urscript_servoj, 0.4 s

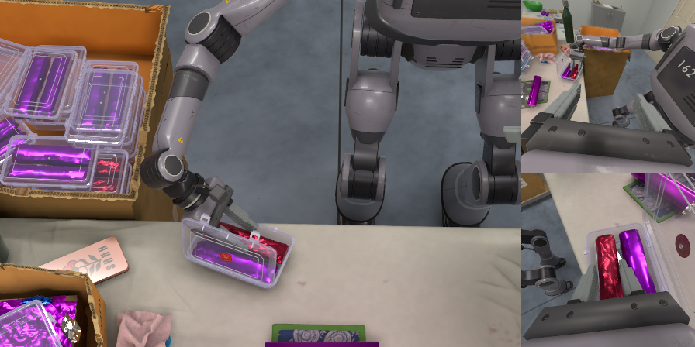R joints 37 52 -29 57 -77 81 -88, 505 -403 38, 22 68 -70, 95 -31 0, 40. L joints 70 24 -39 86 -62 89 -44, 434 37 360, -30 -85 -43, -95 31 3, 94. Torso joints 301. Camera 1276 -286 1448, -54 -6 -84, -6 100 -3
servoj([0.6485, 0.9002, -0.5107, 0.9969, -1.3441, 1.4100, -1.5292]) # right
rq_move(147) # right
servoj([1.2159, 0.4149, -0.6733, 1.4932, -1.0885, 1.5510, -0.7609]) # left
rq_move(0) # left
set_torso([0.301])

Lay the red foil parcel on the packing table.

servoj([0.6406, 0.8974, -0.5114, 0.9957, -1.3476, 1.4008, -1.5370]) # right
rq_move(160) # right
servoj([1.2175, 0.4130, -0.6742, 1.4897, -1.0890, 1.5517, -0.7613]) # left
